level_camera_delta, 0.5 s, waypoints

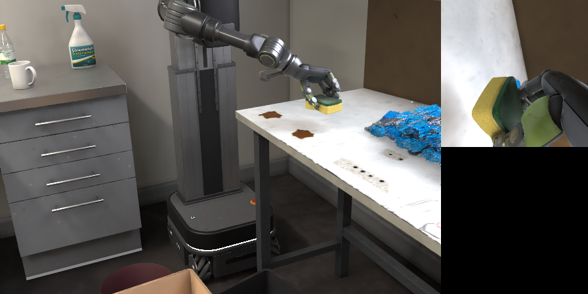R 284 453 1456, 37 81 -45, 84 -9 53, 49, tips 16 16 113, 25 82 114, 7 81 114, -11 75 111, -28 76 99. Camera 1291, -2 37 93, 100 5 0

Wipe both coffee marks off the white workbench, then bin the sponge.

R477553464500512501485t501508499i499496500m500498500r500500500l500500500
